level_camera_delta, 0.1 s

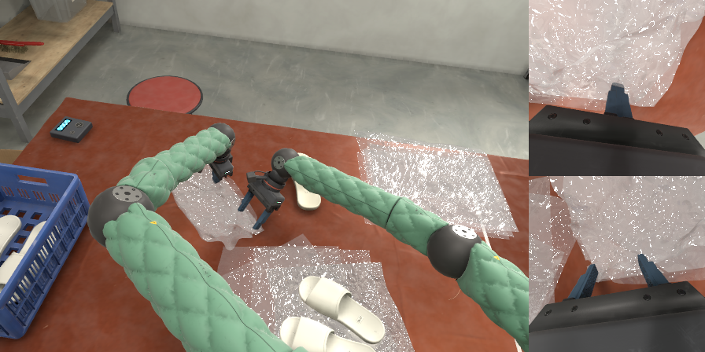R 19 987 772, -47 81 -34, -58 0 81, 72. L -96 990 927, -9 99 13, -55 -16 82, 0. Camera 1004, 5 72 69, 100 -7 0

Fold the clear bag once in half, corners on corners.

R501504499499500499499 L495502506498499499501
